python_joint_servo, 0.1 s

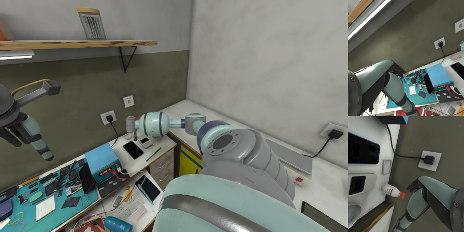R joints 44 53 -54 90 2 -73 6, 626 -507 167, 7 -88 -47, 97 16 -16, 96, tips 15 -12 123, 21 106 124, 4 106 125, -13 107 122. L joints 116 10 -95 102 -103 86 -87, 500 -71 415, 0 0 -100, -100 0 0, 96, tips 15 12 123, 21 -106 124, 4 -106 125, -13 -107 122. Torso joints 469. Camera 96 -76 653, 42 -71 -56, -85 -52 1
right.servo_j([0.769, 0.922, -0.950, 1.567, 0.029, -1.268, 0.100])
right.gripper.move(0.096)
right.move_thumb(0.015, -0.012, 0.123)
right.move_index(0.021, 0.106, 0.124)
right.move_middle(0.004, 0.106, 0.125)
right.move_ring(-0.013, 0.107, 0.122)
left.servo_j([2.030, 0.175, -1.650, 1.787, -1.789, 1.505, -1.514])
left.gripper.move(0.096)
left.move_thumb(0.015, 0.012, 0.123)
left.move_index(0.021, -0.106, 0.124)
left.move_middle(0.004, -0.106, 0.125)
left.move_ring(-0.013, -0.107, 0.122)
torso.move(0.469)

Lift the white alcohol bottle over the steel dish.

right.servo_j([0.782, 0.856, -1.012, 1.540, -0.112, -1.262, 0.073])
